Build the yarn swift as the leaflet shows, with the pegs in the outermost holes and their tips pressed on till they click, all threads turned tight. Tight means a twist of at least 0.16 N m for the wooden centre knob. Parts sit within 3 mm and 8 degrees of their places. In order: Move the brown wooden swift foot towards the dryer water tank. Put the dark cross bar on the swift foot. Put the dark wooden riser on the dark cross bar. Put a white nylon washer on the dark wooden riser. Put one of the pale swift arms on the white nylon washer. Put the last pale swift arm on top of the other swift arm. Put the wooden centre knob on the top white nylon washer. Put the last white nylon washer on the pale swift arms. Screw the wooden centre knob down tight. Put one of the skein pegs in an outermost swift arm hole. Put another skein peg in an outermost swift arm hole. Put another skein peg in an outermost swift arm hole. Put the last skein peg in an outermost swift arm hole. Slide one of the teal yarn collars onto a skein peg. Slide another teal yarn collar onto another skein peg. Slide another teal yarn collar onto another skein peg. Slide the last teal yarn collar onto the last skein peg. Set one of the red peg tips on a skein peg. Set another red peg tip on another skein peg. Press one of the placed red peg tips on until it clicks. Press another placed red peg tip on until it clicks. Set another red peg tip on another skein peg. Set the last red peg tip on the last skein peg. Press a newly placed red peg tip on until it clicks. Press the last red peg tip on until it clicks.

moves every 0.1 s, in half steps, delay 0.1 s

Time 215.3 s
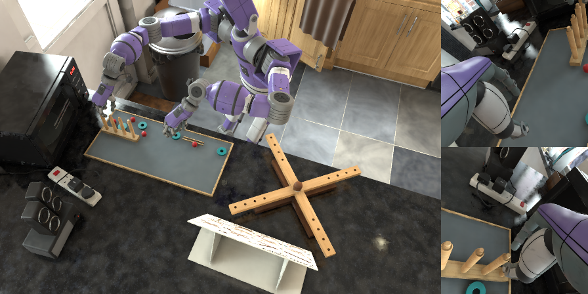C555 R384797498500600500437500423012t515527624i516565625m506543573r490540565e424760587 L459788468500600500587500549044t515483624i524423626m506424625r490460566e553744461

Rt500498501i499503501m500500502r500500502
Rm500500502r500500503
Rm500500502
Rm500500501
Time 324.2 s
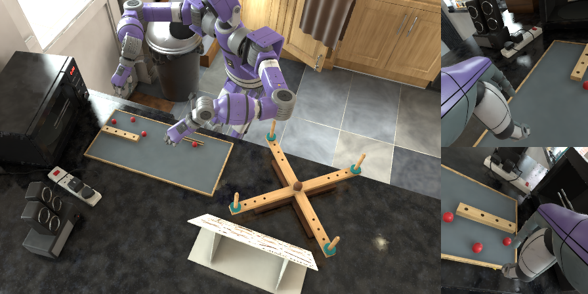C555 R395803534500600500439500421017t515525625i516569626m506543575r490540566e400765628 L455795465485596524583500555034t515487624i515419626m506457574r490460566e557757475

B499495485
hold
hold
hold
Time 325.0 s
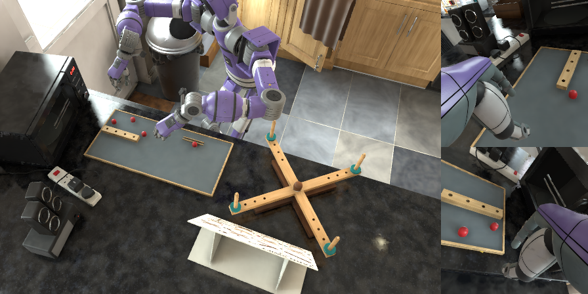C555 R390803543500600500435500424017t515525625i516569626m506543575r490540566e401765636 L447795470486596525586500551034t515487624i515419626m506457574r490460566e550757476

R483528456500514500500
R475538442500520500500
R471546432500522500500
R469548426500524500500
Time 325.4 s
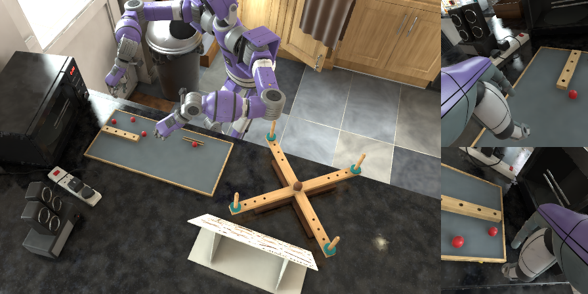C555 R387809534500600500428500431017t515525625i516569626m506543575r490540566e400768626 L447795470486596524586500551034t515487624i515419626m506457574r490460566e550757476

R471546429500524503500
R473542436500522503500e517512421
R479532451498516501500
R485520469498510501500
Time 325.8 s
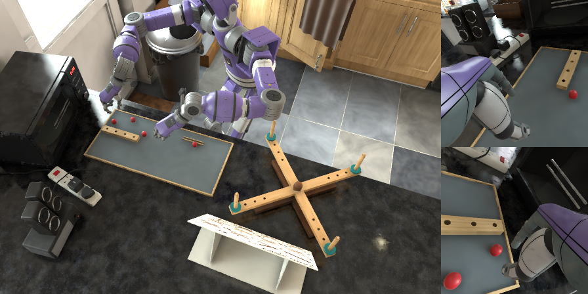C555 R380819519501600501417501445017t515525625i516569626m506543575r490540566e403772608 L447795470486596524586500551034t515487624i515419626m506457574r490460566e549757476

R492510486498506501500
hold
R500500500
hold
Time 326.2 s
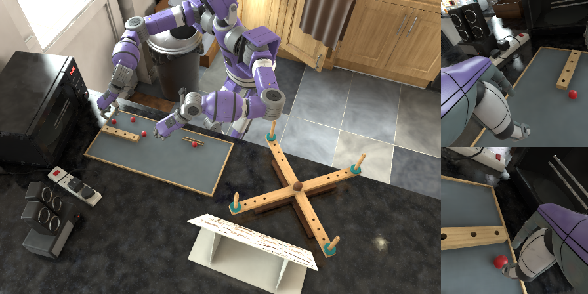C555 R378822514500600500414500449017t515525625i516569626m506543575r490540566e405773603 L447795470486596525586500551034t515487624i515419626m506457574r490460566e549756476

R500504500
R500520500
R500538500
R500540500
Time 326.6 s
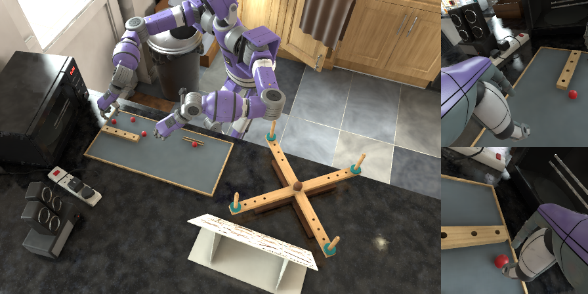C555 R378823514500600500414500449017t515525625i516569626m506543575r490540566e405774603 L447795470486596525586500551034t515487624i515419626m506457574r490460566e550756476

R500532500
R500518500
hold
hold
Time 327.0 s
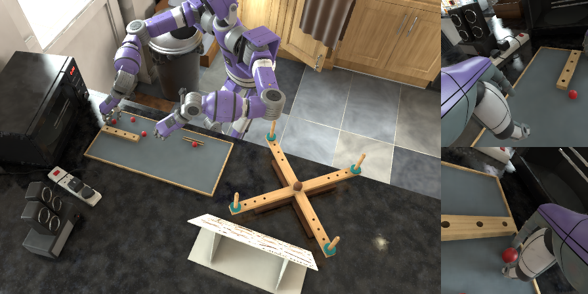C555 R378830514500600500414500449017t515525625i516569626m506543575r490540566e406777603 L447795470486596525586500551034t515487624i515419626m506457574r490460566e550757476

Rt500504500i500497500
Rt500506500i500495500
hold
Rt500505500i500495500
Rt500505500i500495500
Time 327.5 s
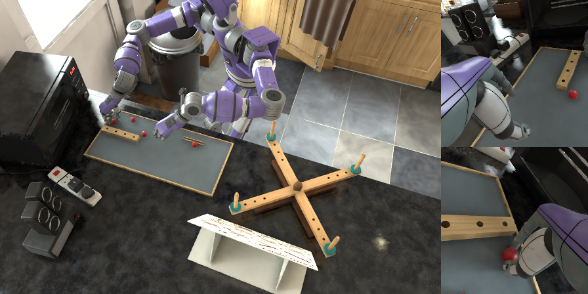C555 R378830514500600500414500449009t515530625i516565626m506543575r490540566e406777603 L447795470486596525586500551034t515487624i515419626m506457574r490460566e550756476

Rt500501499i500498499
Rt500506498i500493498m500500498r500500499
R500502500t501512496i502488496m500500497r500500497
Rt501515496i502486496
Rm500500497r500500497
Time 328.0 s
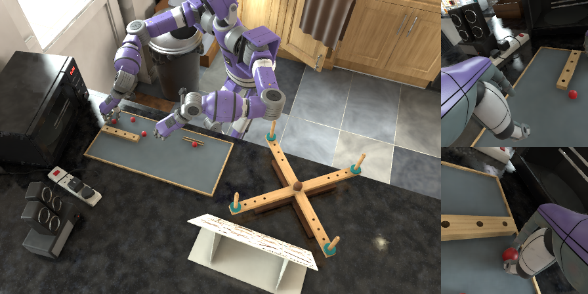C555 R378830514500600500414500449007t515531624i516563625m506544573r490540564e406777603 L447795470486596525586500551034t515487624i515419626m506457574r490460566e550756476

Rm500500497r500500497
Rt501514496m500500497r500500497
Rm500500497r500500497
R500498500 L498500501t499497500i500503500
